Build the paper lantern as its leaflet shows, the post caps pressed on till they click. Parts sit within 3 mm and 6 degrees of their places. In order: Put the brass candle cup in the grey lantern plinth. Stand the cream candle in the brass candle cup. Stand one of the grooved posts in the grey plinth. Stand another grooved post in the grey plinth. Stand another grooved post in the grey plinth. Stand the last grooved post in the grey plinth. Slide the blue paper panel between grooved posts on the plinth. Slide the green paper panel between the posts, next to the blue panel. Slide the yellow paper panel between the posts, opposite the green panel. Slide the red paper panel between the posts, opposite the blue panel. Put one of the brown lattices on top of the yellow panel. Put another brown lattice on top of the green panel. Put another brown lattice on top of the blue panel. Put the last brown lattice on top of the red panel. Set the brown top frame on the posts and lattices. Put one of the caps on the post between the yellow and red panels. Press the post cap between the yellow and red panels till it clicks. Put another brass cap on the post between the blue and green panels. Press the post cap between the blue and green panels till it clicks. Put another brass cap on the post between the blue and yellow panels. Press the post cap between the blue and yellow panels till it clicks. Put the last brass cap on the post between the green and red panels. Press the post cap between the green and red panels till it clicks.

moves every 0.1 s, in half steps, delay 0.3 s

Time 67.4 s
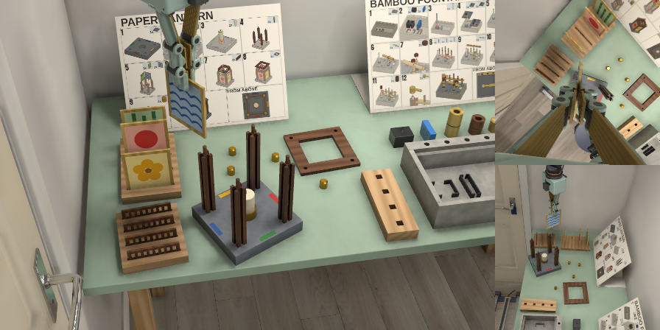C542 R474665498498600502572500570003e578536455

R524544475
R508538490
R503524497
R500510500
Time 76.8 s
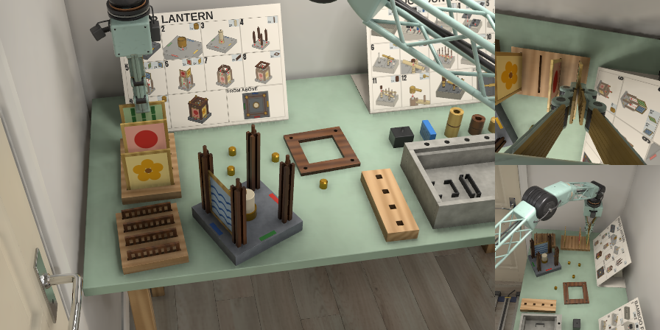C542 R439721557499600500484500599003e537606498

R530400468500490498500
R538406457498488498500
R547414447498488498500
R554424441498488498500
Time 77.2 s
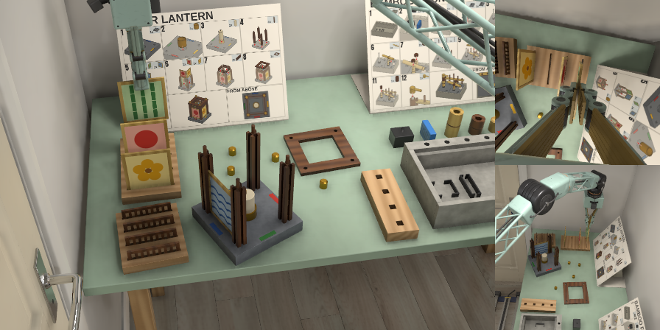C542 R441701555499600500479500598003e541595494

R560430436498488498500
R563438432497488495500
R565446429497486495500
R568456425497486495500
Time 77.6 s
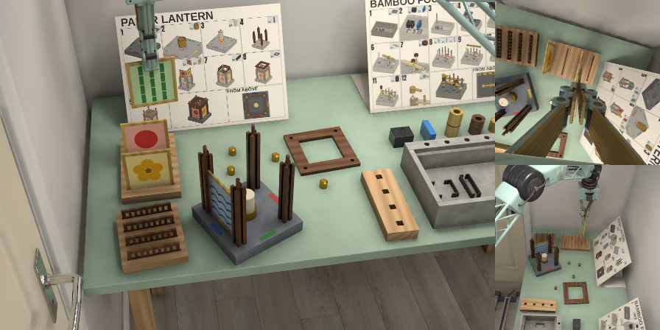C542 R450683544498600501471499596003e551573486

R573462420497486495500
R573468420497486497500
R573474420497488495500
R573480420497488495500
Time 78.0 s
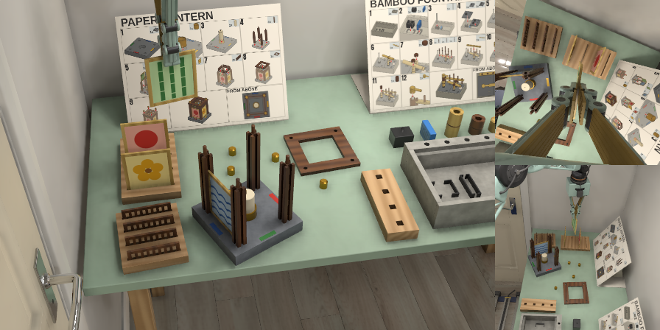C542 R462672532498600501463498593003e565553474

R574486418497488495500
R574492418497488495500
R576496417497490495500
R576502417497490495500
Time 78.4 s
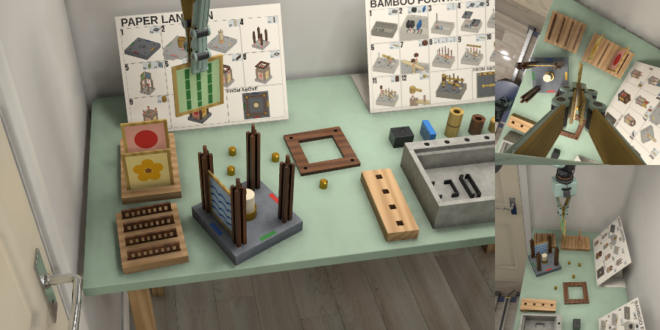C542 R480666513498600501453498588003e579537462

R574506418497492497500
R568512427497494497500
R560520436495494495500
R544526452
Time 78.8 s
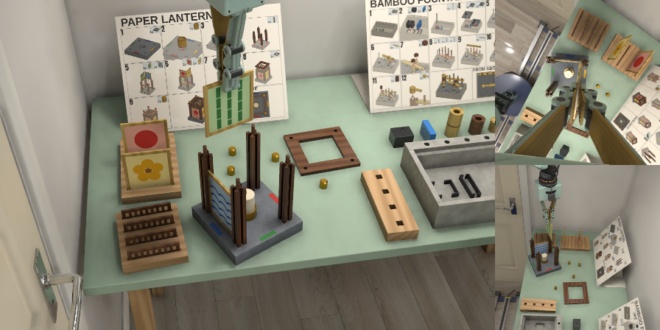C542 R496665495499600502446498584003e593526451

R527530469497500497500
R514528485
R503522497
R500512500
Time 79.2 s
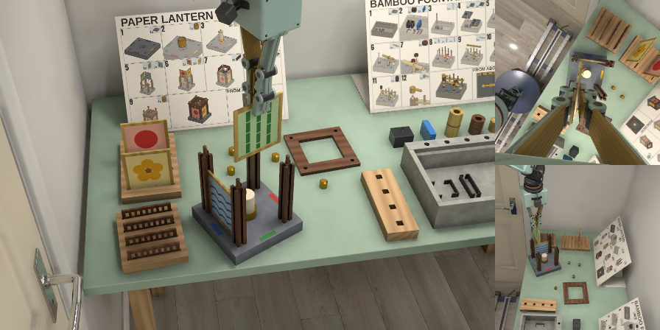C542 R507668483499600501443498582003e602521444

R500504500
hold
hold
R500510500
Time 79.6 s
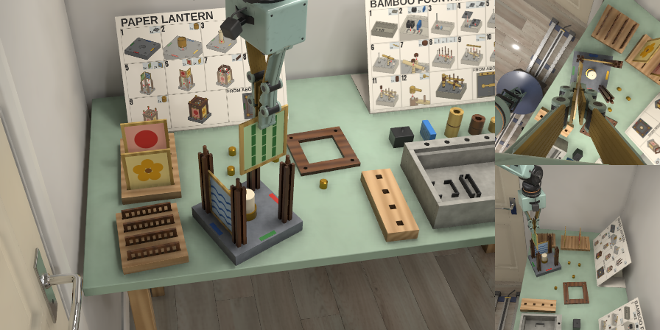C542 R510673480500600500443500582003e600522445

R498522502
R498528502
R498528500
R500524500
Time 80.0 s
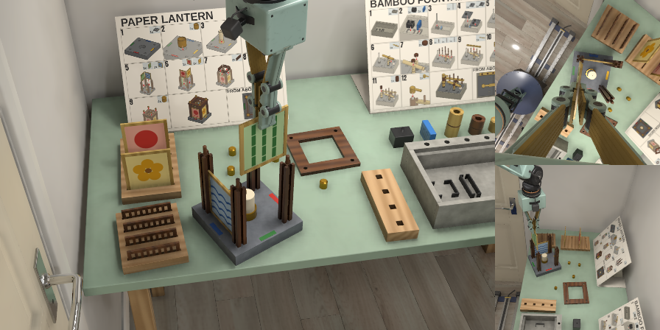C542 R510673480500600500443500582003e600522445

R500526500
R500530500
R500538500
R500550500
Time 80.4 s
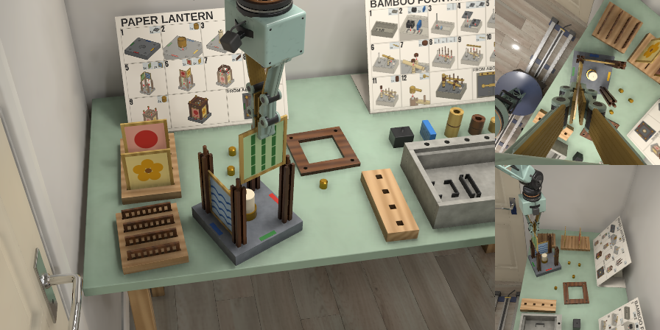C542 R509679480500600500443500582003e597523446

R500558500
R500564500
R502564500
R500564500
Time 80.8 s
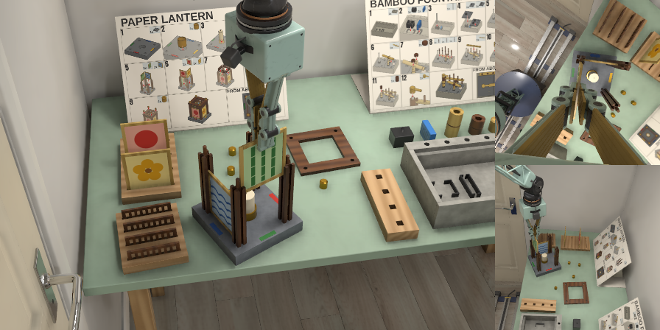C542 R509686480500600500443500582003e592526448

R500564500
R500564500
R500562500
R500556500
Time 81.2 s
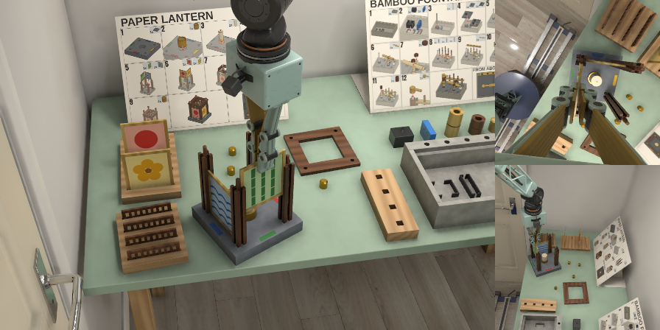C542 R509701480500600500443501582003e584531451

R502548500
R502534500
R500520500
hold
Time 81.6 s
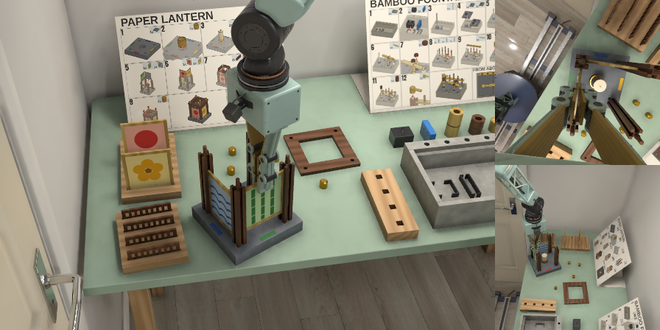C542 R509715480500600500443501582003e576537454

hold
hold
R500502500
R500502500500500500511
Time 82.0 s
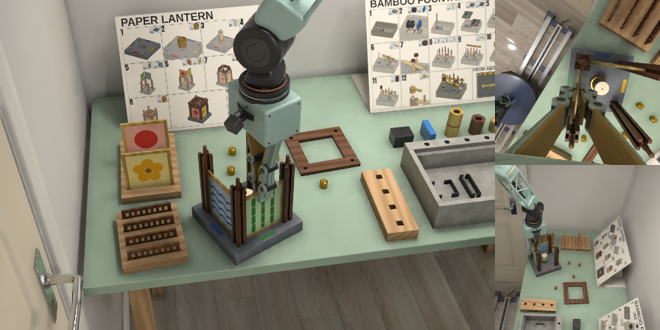C542 R509720480500600500443500582003e574539455

hold
hold
hold
hold
hold
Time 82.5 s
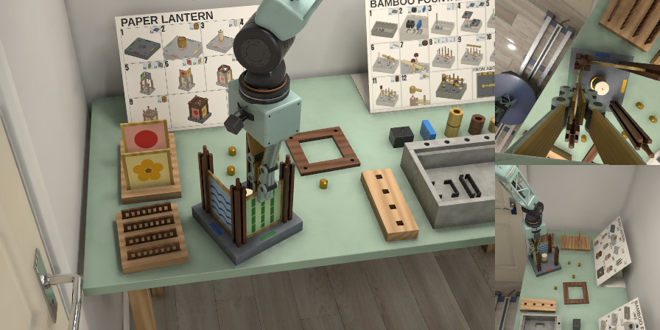C542 R509720480500600500443500582008e574539455

hold
hold
R500488500
R500472500
R498446500500502500500
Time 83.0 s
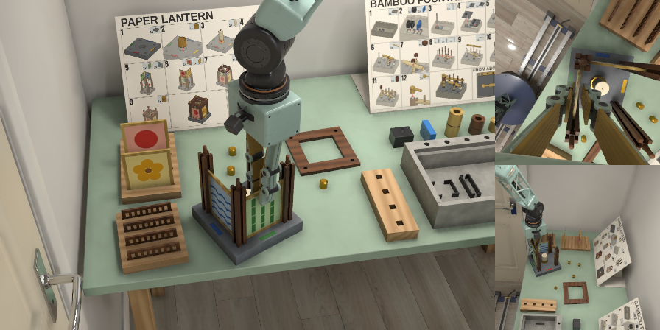C542 R509720480500600500443500582017e573539455

R493424505500504500500
R477410513500508500500
R457412525500512498503
R434428536498514498500
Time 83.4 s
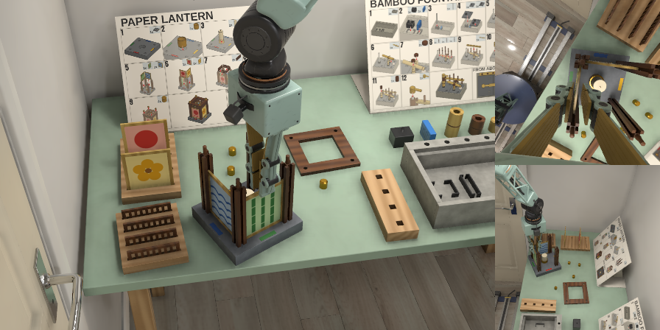C542 R509712480499600500444500583017e577536454

R418446545498516498505
R408468553500518500500
R403486556500520500500
R401500556500520500500
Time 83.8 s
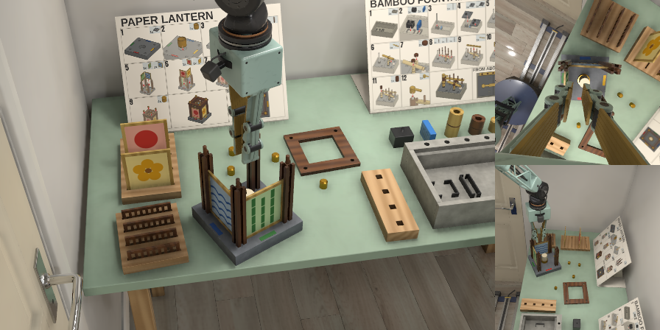C542 R499694486500600500451500587022e583532452

R399510557502520502504
R401520556503518503500
R405528556503518505500
R406538555501518504500
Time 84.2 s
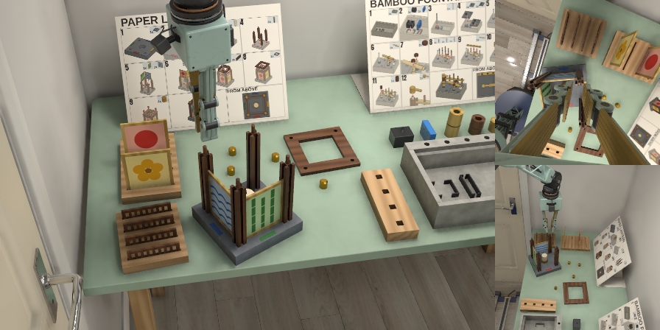C542 R479691497502600499464502593025e571542459

R408546553501516504500
R416556547503514505500
R430564539503510505500
R451562528503506505500
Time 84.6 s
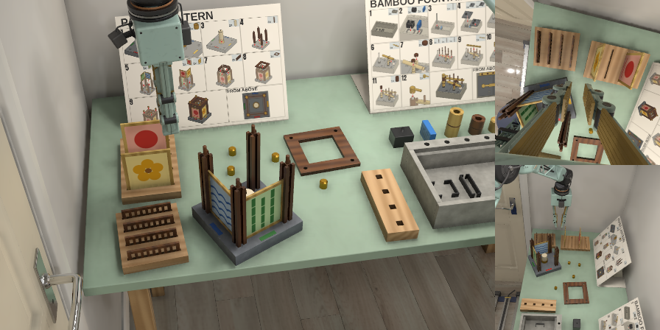C542 R459697509502600499477502597026e556557467

R469558518
R486544507
R496528501
R500512500
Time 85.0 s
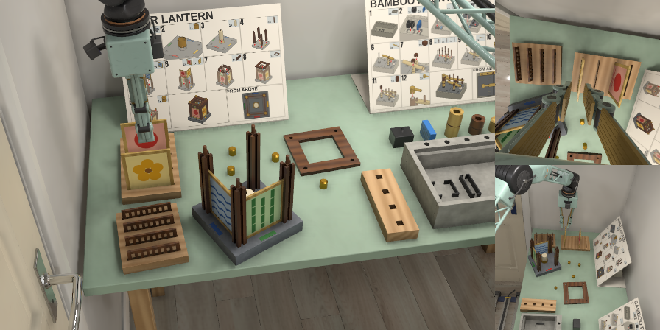C542 R446709516502600499483502599026e544575473

hold
hold
hold
R500508500
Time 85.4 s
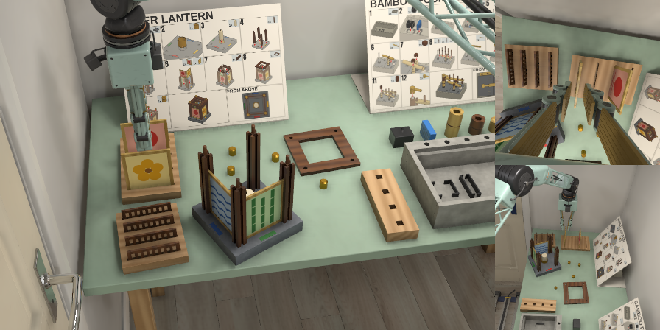C542 R445714517501600500483501599026e542578474

R500518500
R500532502
R500538502
R500540500
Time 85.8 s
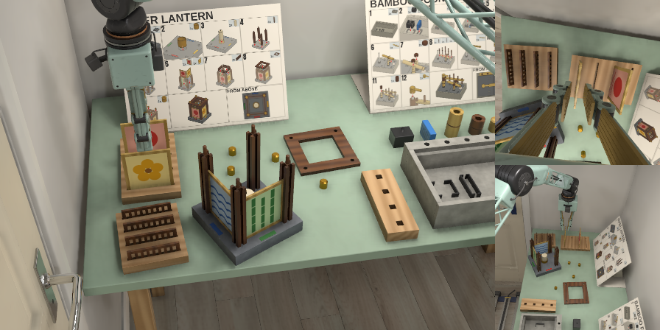C542 R445715517500600500483500599026e542578474

R500534498
R500522500
R500512500
R500504500
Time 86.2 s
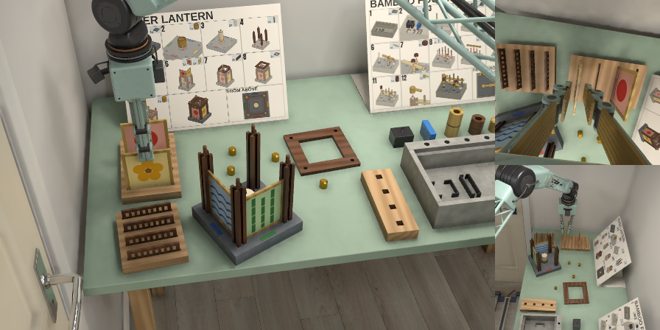C542 R445723517501600500483500599026e540581475

hold
hold
R500500500500500500474
R500500500
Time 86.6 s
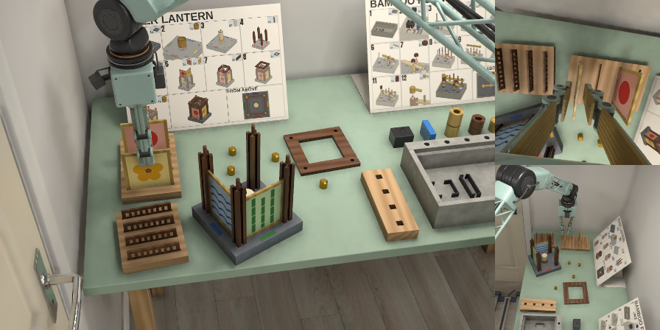C542 R445725517500600500483500599026e539583475

hold
hold
hold
hold
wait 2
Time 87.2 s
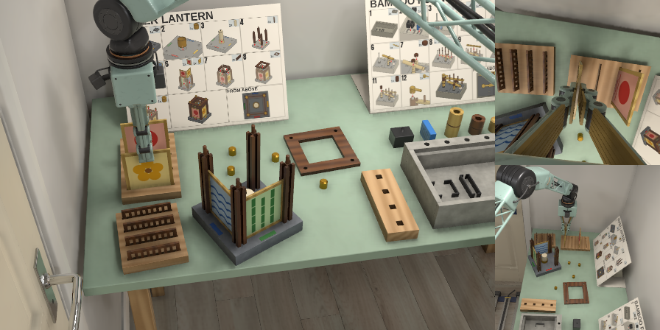C542 R445725517500600500483500599004e539583475

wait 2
R500488500
R500474500
R502452498500498500500
R507438497500496500500
R520420494500490500500
R534406493500486500500
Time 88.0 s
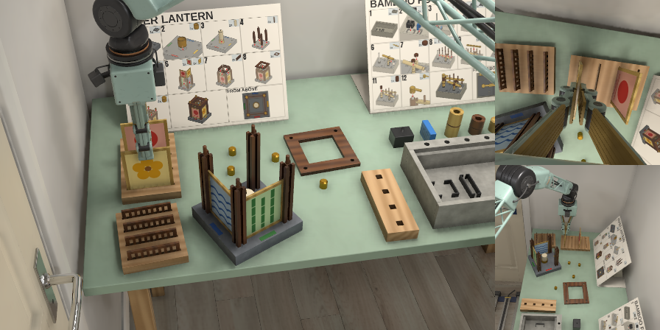C542 R445724517500600500483500599003e540581475

R550402489498482498500
R561406485499478496500
R568414482499476496500
R574416482499476496500
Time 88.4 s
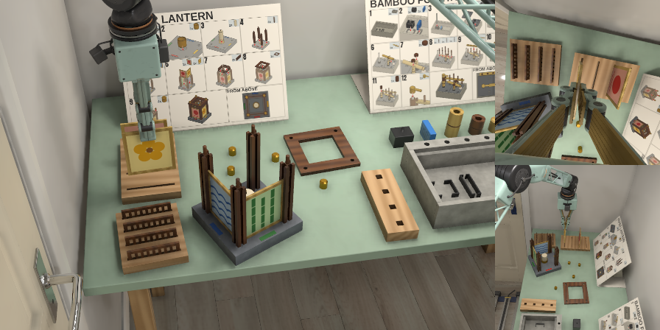C542 R449707516499600501477499597003e547570472

R578422481499478496500
R583426480497478495500
R585432478497480495500
R584440480497482495500
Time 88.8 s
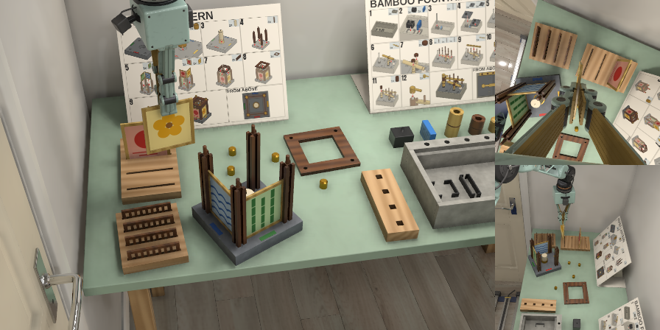C542 R461690513498600501463498593003e562552467

R578454481499486494500
R568468482499490494500
R550492487
R533512491497498495500
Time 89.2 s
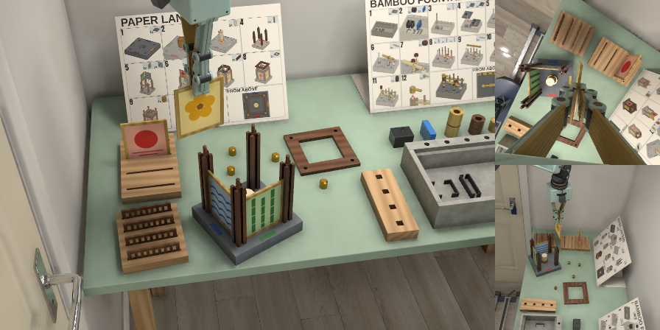C542 R478675508498600501449498586003e578537461

R515522497
R504520499
R500512502500500498500
hold
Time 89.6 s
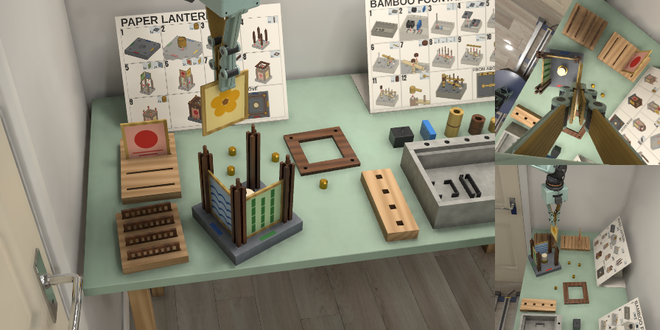C542 R492670505499600501443499582003e587531458

R500500500
hold
R500502500
R500512500
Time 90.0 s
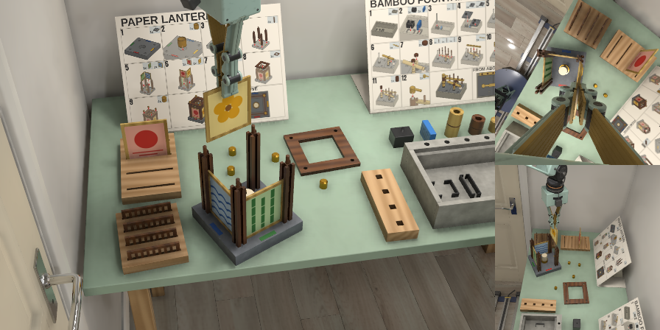C542 R492673505501600500443500582003e585533459

R500522500
R500528500
R500526500
R500524500
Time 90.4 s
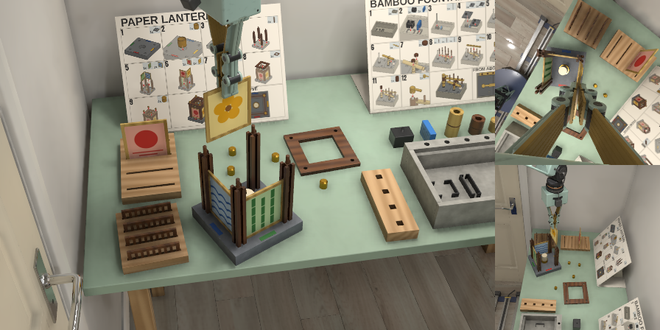C542 R492674505500600500443500582003e585533459

R500524500
R502530500
R502538500
R500550500
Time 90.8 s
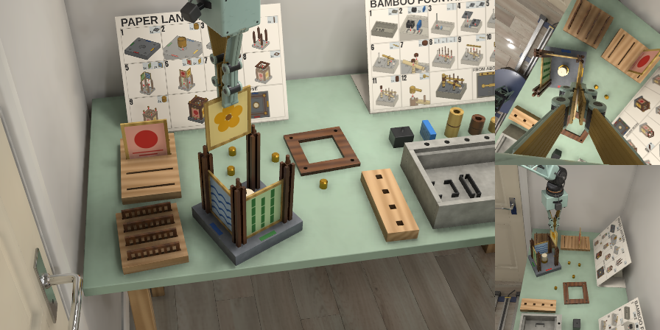C542 R492679505501600500443500582003e583534460

R500560500
R500566500
R500564500
R500562500
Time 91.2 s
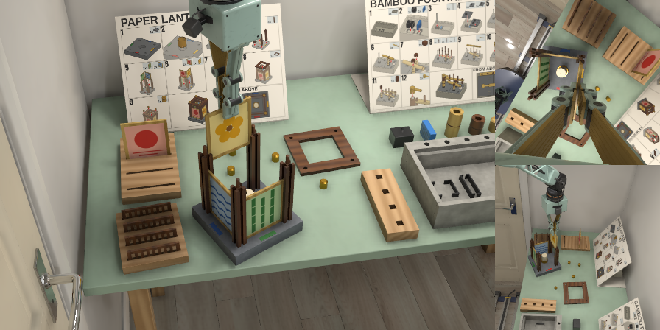C542 R492687505501600500443500582003e580537462

R500564500
R500564500
R500562500
R500556498
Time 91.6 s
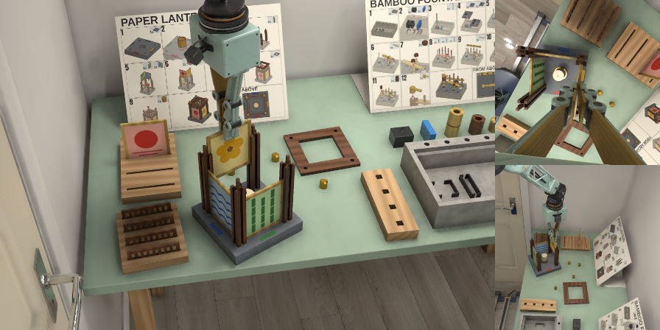C542 R492700505501600500443501582003e574542465

R500548500
R500532500
R500520500
hold
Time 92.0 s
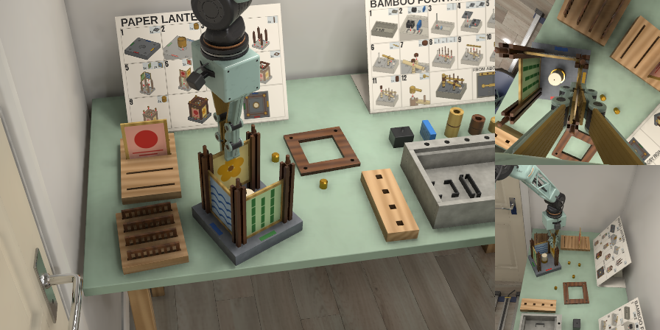C542 R492715505501600500443501582003e567548467

R500502500
R500502500
hold
R500502500500500500511
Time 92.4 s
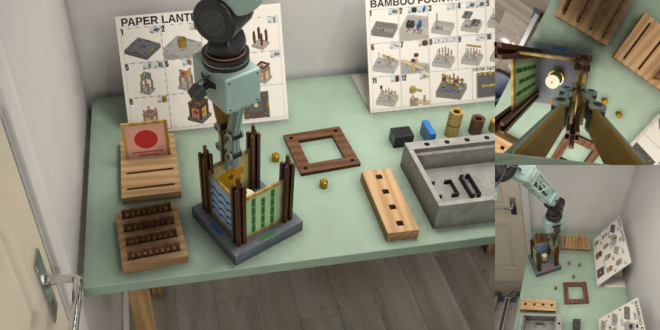C542 R492720505500600500443500582003e565550468

hold
hold
hold
hold
hold
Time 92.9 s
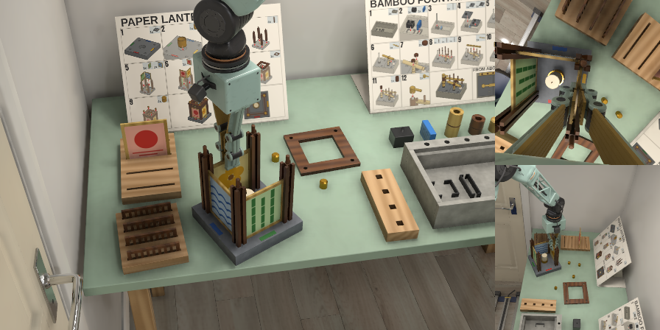C542 R492720505500600500443500582009e565550468

hold
hold
hold
R500488500
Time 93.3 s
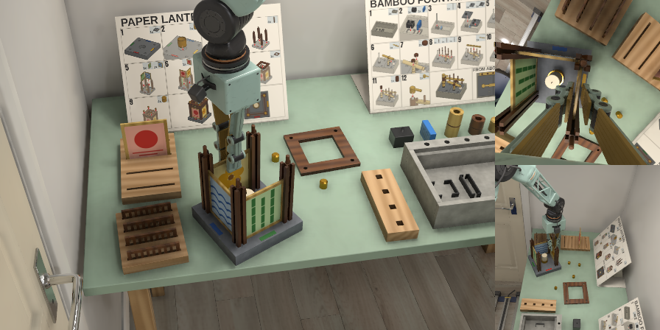C542 R492720505500600500443500582017e565550469

R500476500
R498462502
R492456506
R475456519
R455462535
R433474551
